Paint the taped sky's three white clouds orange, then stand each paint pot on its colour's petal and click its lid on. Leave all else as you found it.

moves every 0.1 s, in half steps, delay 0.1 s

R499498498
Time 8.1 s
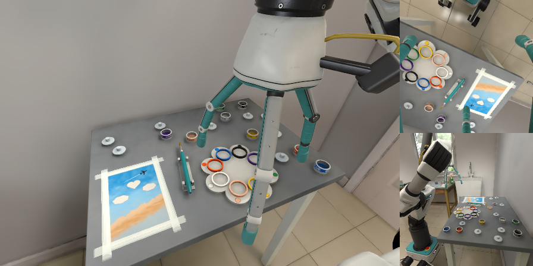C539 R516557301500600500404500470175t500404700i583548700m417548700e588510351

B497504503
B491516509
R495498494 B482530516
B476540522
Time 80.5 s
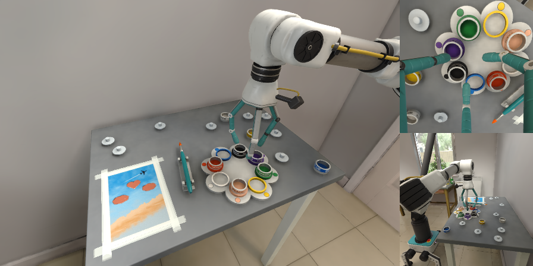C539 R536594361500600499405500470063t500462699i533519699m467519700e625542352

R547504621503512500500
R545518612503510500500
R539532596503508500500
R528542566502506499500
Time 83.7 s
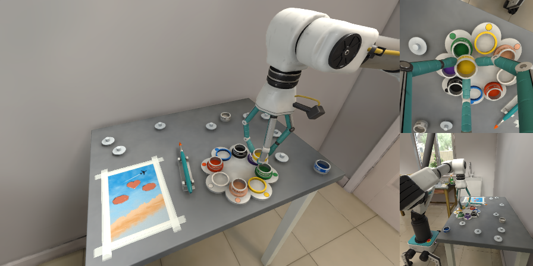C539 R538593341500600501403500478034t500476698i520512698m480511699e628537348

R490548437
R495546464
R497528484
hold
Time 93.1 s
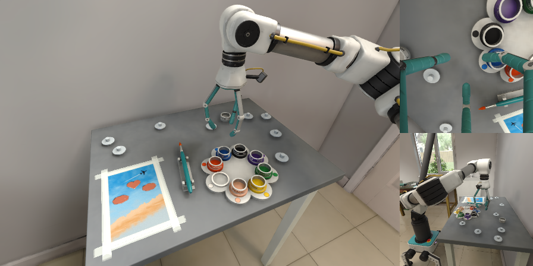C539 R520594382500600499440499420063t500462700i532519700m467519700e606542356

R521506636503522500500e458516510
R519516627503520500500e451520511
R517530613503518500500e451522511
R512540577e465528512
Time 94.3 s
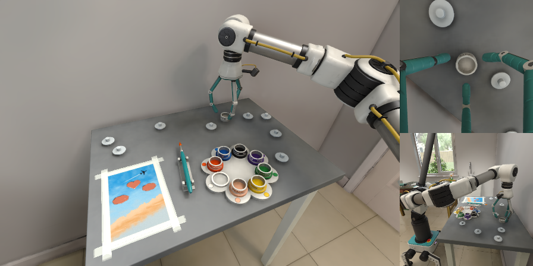C539 R526603416500600500427500432062t500463700i532519700m467519700e597548359

Rt500512500i489494500m511494500
Rt500506500i495497500m505497500
Rt500503500i496498500m504498500
Rt500506498i494496498m507496498
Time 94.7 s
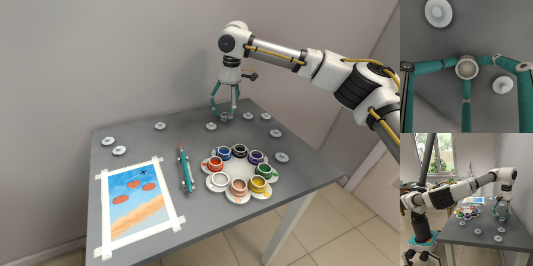C539 R526607416500600500427500432038t500476700i522513700m478513700e598550360

R500494497t500511496i487493495m513492495
R499480496t500515495i482490493m518489493
R498462489
R492440464
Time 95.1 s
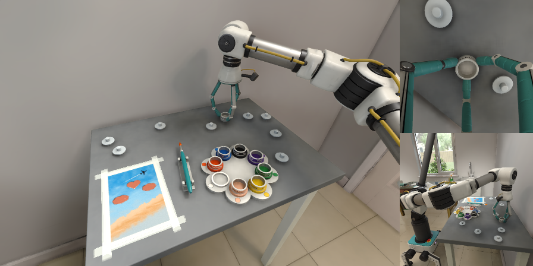C539 R526606416500600500427500432034t500478699i521512699m480512699e598549359

R487428434e508466491
R482440401e525468489
R480458374e533472489
R478480360499500498500e535484491
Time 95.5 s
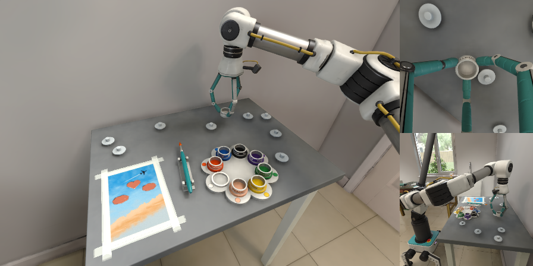C539 R524596405500600501427500432034t500478699i521512699m480512699e602543357

R477490355e526488493
R477492355e523490493
R475492354e513488494
R475494354e509482492
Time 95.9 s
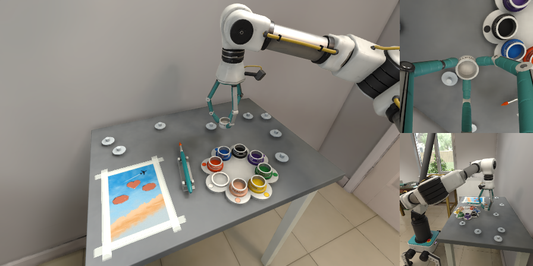C539 R520594381500600501427501432034t500478699i521512699m480512699e607540356

R475492354
R475494354
R475496357
R478510365e482482495
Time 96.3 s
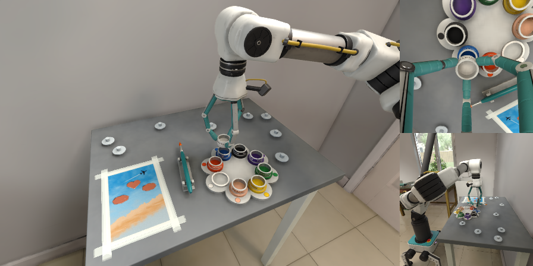C539 R517593360500600501427501432034t500478699i521512699m480512699e606537355

R479528380e480490499
R484540415e487502503
R492546451
R496534480
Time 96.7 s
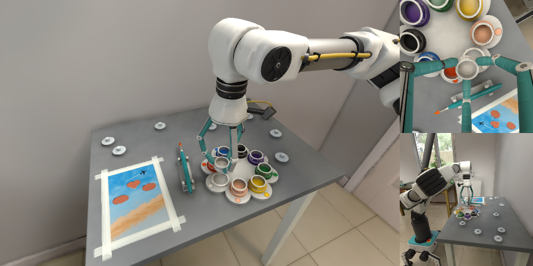C539 R513598339500600501427501432034t500478699i521512699m480512699e602534354

hold
hold
hold
hold
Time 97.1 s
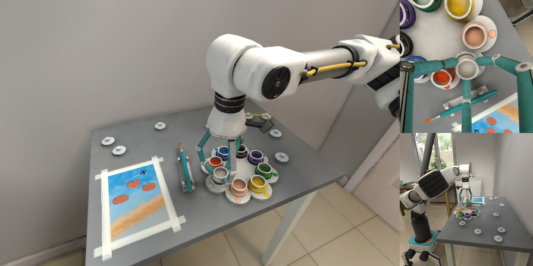C539 R513601338500600500427500432034t500478699i521512699m480512699e602536354

R500498500
R501502502
R501504502
R500508500
R500510497
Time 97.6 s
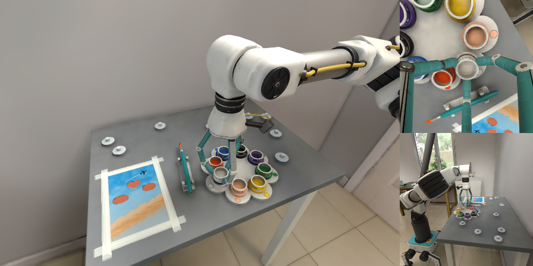C539 R513602338500600500427500432034t500478699i521512699m480512699e603536355

R499512496
R499512496
R497510497
hold
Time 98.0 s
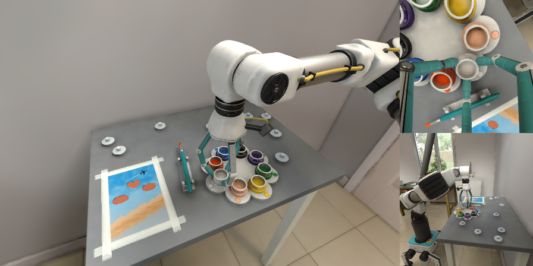C539 R513604338500600500427500432034t500478699i521512699m480512699e603537355

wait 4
R500500497
hold
hold
Rt500509498i487493496m513492496
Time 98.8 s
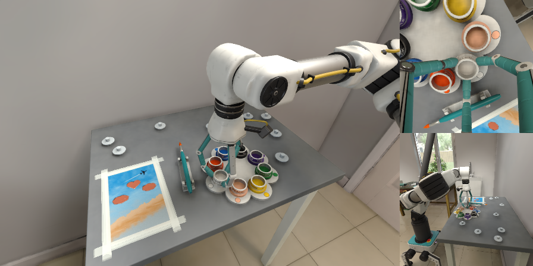C539 R513605338500600500427500432036t500477699i522513699m479513699e603538355

R499498498t500503499i495498499m504497499
Rt500499500i501500500m499500500
R499494498t500499500i501501500m499501500
R500480497t500498500i501501500m499501500
R503462503t500498500i502501500m498501500
R516440521t500494500i504502500m496502500
R531430545m496502500e538484488
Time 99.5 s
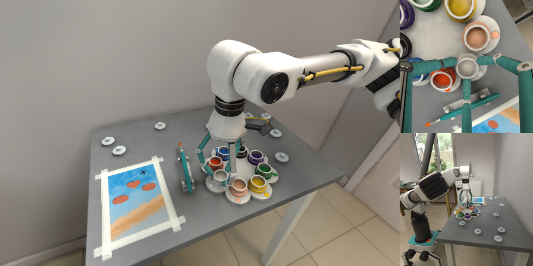C539 R513603338500600500427500432040t500475699i523514699m477514699e603537355

R551440573t500496500m497501500e557496490
R565460592t500498500e567516494
R574480605e571528496
R576492611
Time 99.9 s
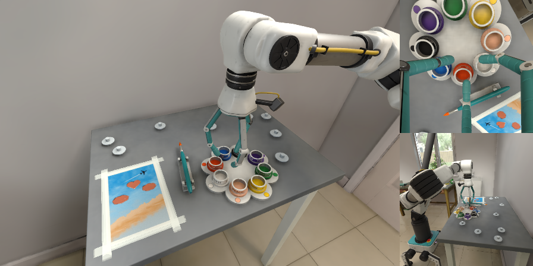C539 R520593349500600500427500432049t500469699i527516699m473516699e611535353

R578498613
R578500613
R578502613e551532495
R579500611e539526495
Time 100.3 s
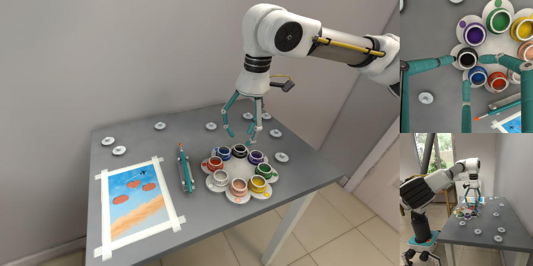C539 R533592368500600499427499432049t500469699i527516699m473516699e621541353

R579498611e531524496
R578498613e527526498
R578500613e518522500
R578500613e510520502
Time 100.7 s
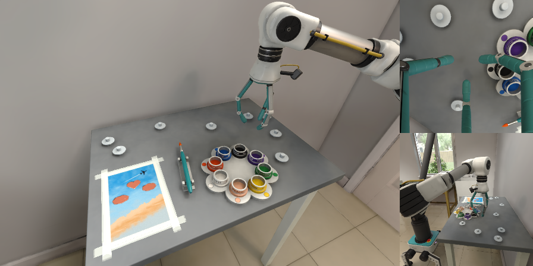C539 R548593390500600499427499432049t500469699i527516699m473516699e628546352

R579500611e501514504
R578502610
R571520600
R560540586
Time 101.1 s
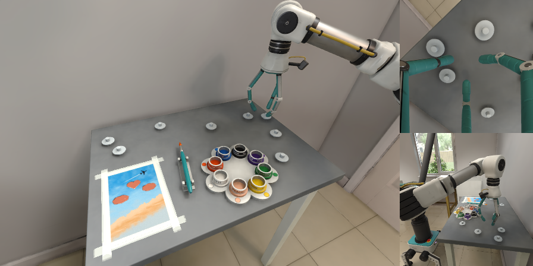C539 R561593409500600499427499432049t500469699i527516699m473516699e628548352

R540550558
R522546531
R509530511
hold
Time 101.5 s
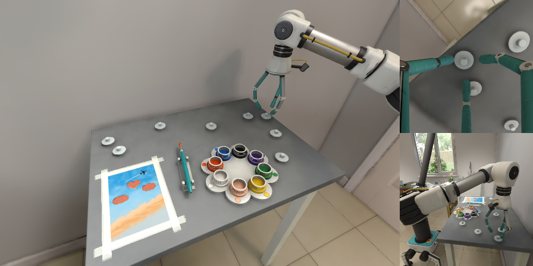C539 R568601419500600499427500432049t500469699i527516699m473516699e629552353

R499502498
R497498497
hold
hold
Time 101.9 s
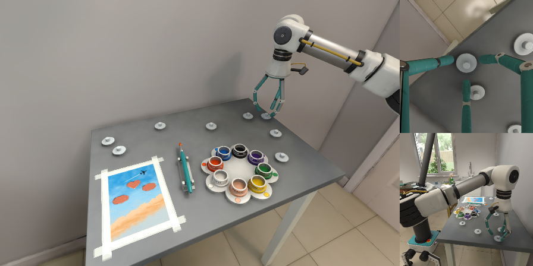C539 R568603419500600500427500432049t500469699i527516699m473516699e629553353

hold
hold
R499494496
hold
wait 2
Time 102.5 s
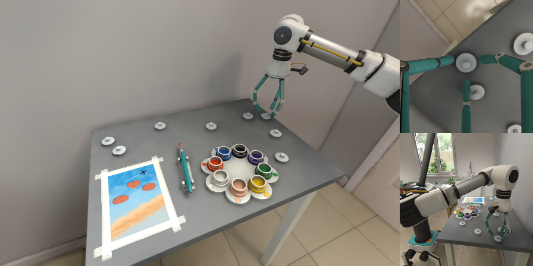C539 R568603419500600500427500432049t500469699i527516699m473516699e629552353

hold
R499512498t500505500i496498500m504497500
R499524498t500510500i491495500m509495500
R499526498t500511500i490494500m510494500
Rt500511500i490494500m510494500
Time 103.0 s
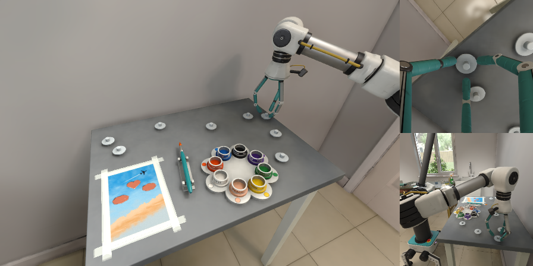C539 R568606419500600500427500432032t500478699i519511699m481511699e630554353

Rt500511500i490494500m510494500
Rt500501500i499499500m501499500
Rt500505499i494496498m507496498
Rt500502500i499499500m502499500
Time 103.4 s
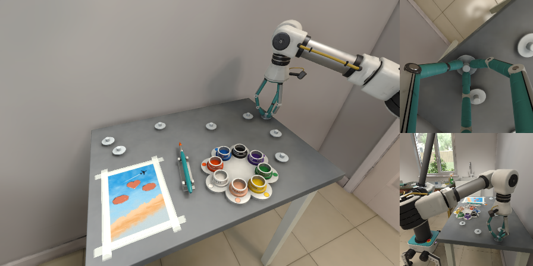C539 R568606419500600500427500432016t500485699i513507699m488507699e630554353

Ri497499501m503498501
R499494496t500499500i499500500m501500500
R498480494t500505498i492496497m508496497e494490500
R495462488t500510496i486492493m514492493
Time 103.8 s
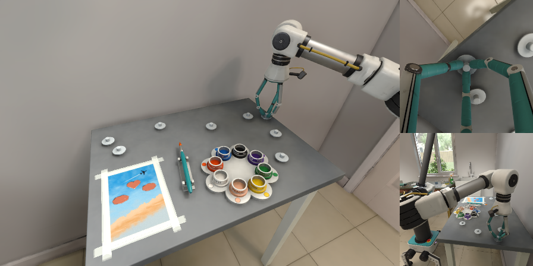C539 R568606419500600500427500432011t500487699i510506699m490505699e630554353

R486436469t500512495i485491493m515491493
R475424442t500511496
R462432411i486492494m514492494
R452452385e519480486
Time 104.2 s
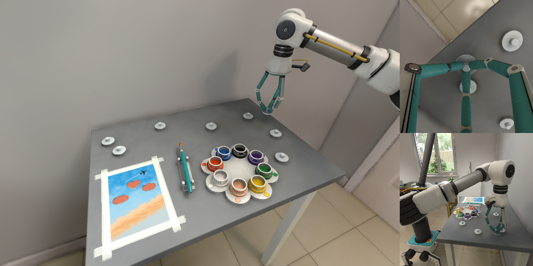C539 R565595412500600500427500432008t500489698i509505698m491505698e630549352

R446472372e524486485
R444482366e519484486
R442484364
R442484364
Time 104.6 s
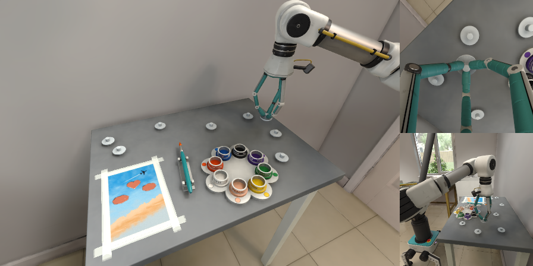C539 R557592393500600501427501432008t500489698i509506698m491505698e633547350

R442486364
R444490366
R446502372e490484501
R452518385e491488502
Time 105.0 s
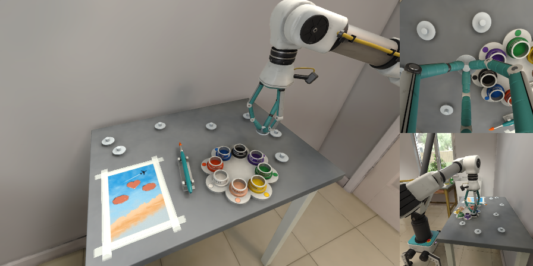C539 R546590368500600501427501432008t500489698i509506698m491505698e632542349

R466534418m515493494e493500504
R481540451
R491530478
hold
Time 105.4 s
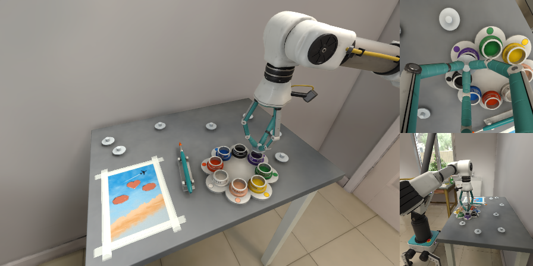C539 R542596358500600500427501432008t500489698i509506698m492505698e631542349

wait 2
R500498497
hold
R497500497
R497506497
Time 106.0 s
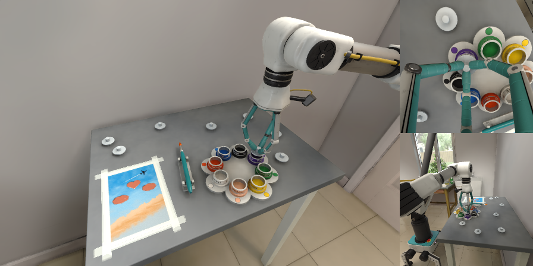C539 R542597357500600500427500432008t500489698i509506698m492505698e631543349

R496510498
R499512498
R499514498
R500516497
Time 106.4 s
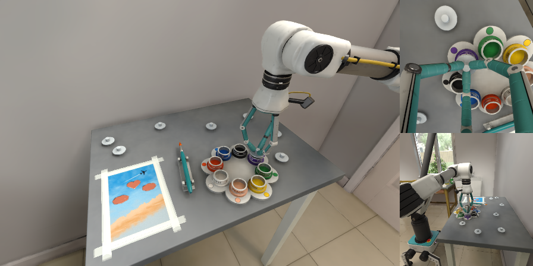C539 R542599358500600500427500432008t500489698i509506698m492505698e631544350

R499520498
R497520497
R499522498
hold
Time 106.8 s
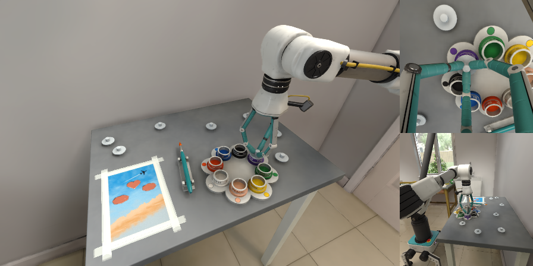C539 R542601358500600501427500432008t500489698i509505698m492505698e631545350

R500518497
hold
hold
R500510497t500505499i493496498m507496498
R500502497t500500501i500500501m500500501
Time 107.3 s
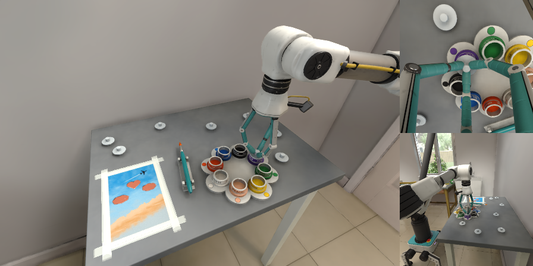C539 R542601358500600501427500432008t500489697i510505697m492505698e631545350

R500500497t500499500i501500500m499500500
R500496497t500498500i501501500m499501500
R503482497t500498500i502501500m498501500
R511464498t500497500i502501500m498502500e515486490
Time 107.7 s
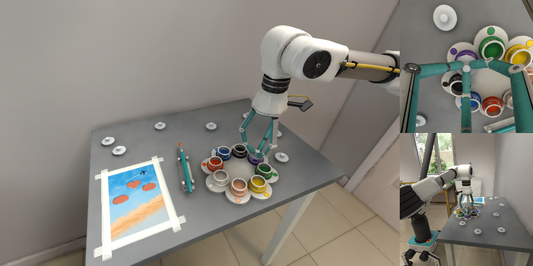C539 R542601358500600500427500432012t500487698i511506698m490506698e631545350

R544454501t500490501i508505501m490506501
R579460505t500490501i509505501m489506501
R606490511t500492501i508505501
R608520511t500496501
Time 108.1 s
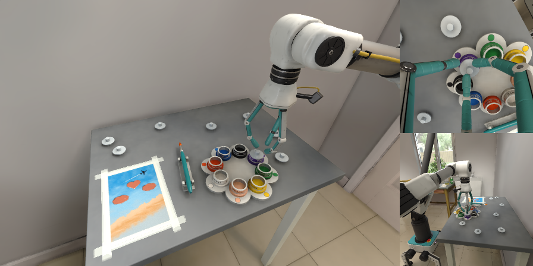C539 R550595359500600500427500432032t500477699i519511699m480511699e640545345

R583540507
R549546502
R521534500e522520489
hold
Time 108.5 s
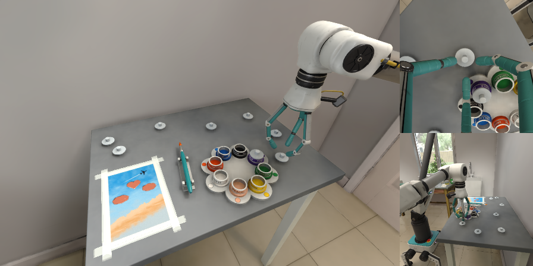C539 R563601360500600500427500432037t500475700i522513699m478512699e650551341

hold
Ri501500501m499501501
hold
hold
R499512498t500506500i495497500m505497500
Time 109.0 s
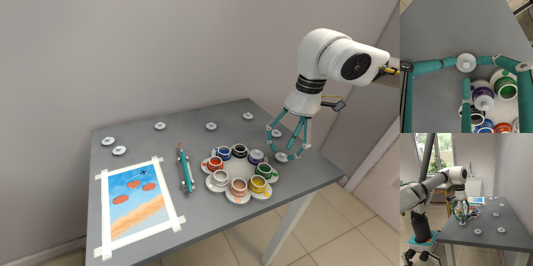C539 R564602360500600500427500432039t500475700i523513700m477513700e650551341

R499524498t500512500i490495500m510494500
R499526498t500513500i489494500m511494500
Rt500502500i494497500m506496500
Rt500505498i493496497m507496497
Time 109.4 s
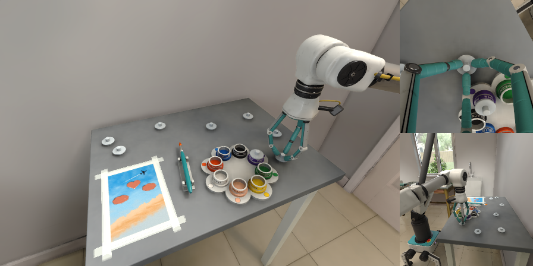C539 R564606360500600500427500432015t500487700i512507700m488507700e651553341

Rt500503500i498498500m502499500
Rt500504499i496498499m504498499
Rt500506498i491494497m509494497
R497484497t500511495i484491493m516490493
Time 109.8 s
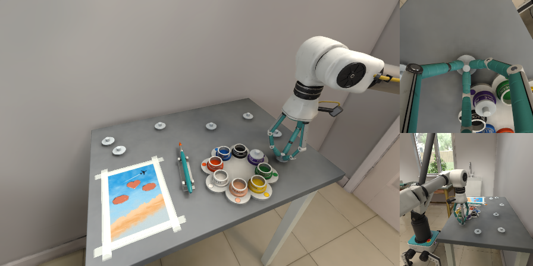C539 R564606360500600500427500432010t500488699i510506699m490506699e651553341

R495468494t500512495i483490492m517490492
R481446482i484491493m516491493
R465432469
R441434451
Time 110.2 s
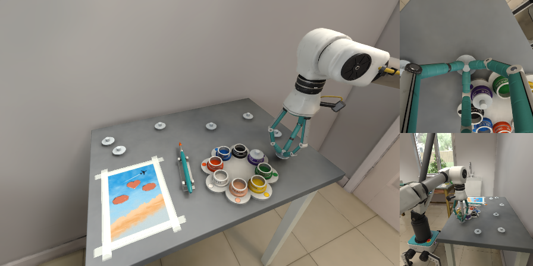C539 R562600358500600500427500432008t500489698i509505699m491505699e648550342

R422446435i484491493m516492493
R415470428500500500500e435450523
R421492431
R444514448
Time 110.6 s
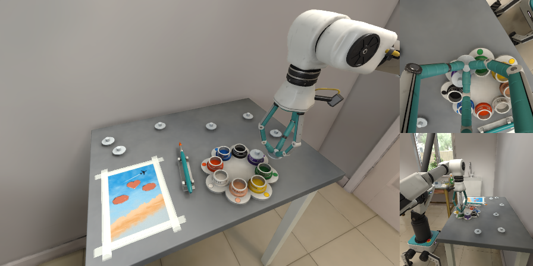C539 R549593348500600501427501432008t500489698i509506699m491505699e637541346

R468526470
R487524488
hold
hold
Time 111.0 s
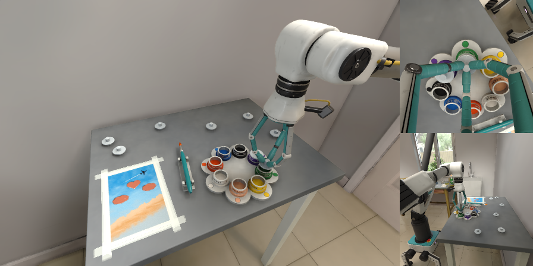C539 R545597344500600500426500432008t500489698i509506699m491505699e634541347

hold
Rt500510497i483491493
hold
R499500498
R499504498
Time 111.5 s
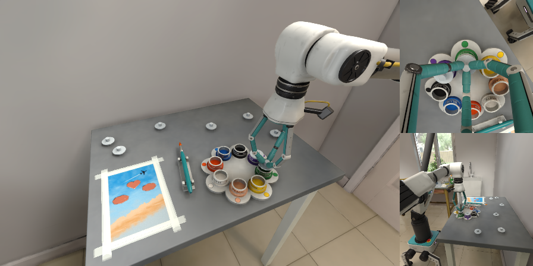C539 R545597344500600500427500432008t500489698i509506699m491505699e634541347

R497508497
R497512497
R497514497
R499516498
